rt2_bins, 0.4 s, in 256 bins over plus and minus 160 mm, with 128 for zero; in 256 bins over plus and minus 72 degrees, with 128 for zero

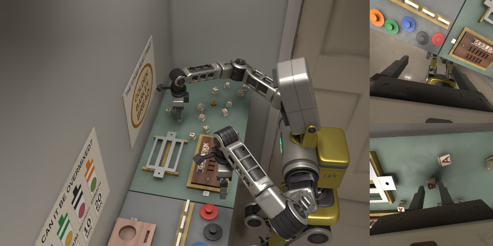R 531 -280 47, 0 0 -100, 7 -100 0, 35. L 325 229 242, 0 0 -100, 7 -100 0, 110. Base. Camera 345 1084 1382, 8 -70 -71, -99 -10 -2

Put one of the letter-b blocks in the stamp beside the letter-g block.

0 128 128 114 128 127 127 174 128 128 128 128 128 128 0 128 128 128
